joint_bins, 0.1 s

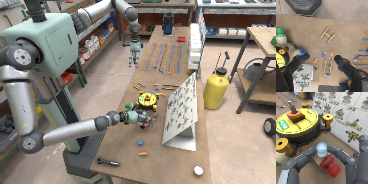R joints 19 40 -45 101 -26 -15 131, 574 -53 113, 54 67 -51, 78 -63 1, 19, tips 0 -19 144, 23 87 141, 0 18 146, -23 82 144. L joints 112 58 -110 119 -83 9 60, 453 301 285, 0 0 -100, -1 100 0, 57, tips 0 38 145, 23 -103 129, 0 -36 147, -23 -103 129. Torso joints 819. Base. Camera 725 -681 857, -21 73 -65, 97 23 -5

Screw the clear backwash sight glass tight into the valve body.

126 127 128 129 131 127 128 10 128 125 130 128 130 126 128 134 130 128 131 126 128 128 128 128 128 128 128 116 128 128 128 128 128 128 128 128 128 128 128 128 128 128 128 128
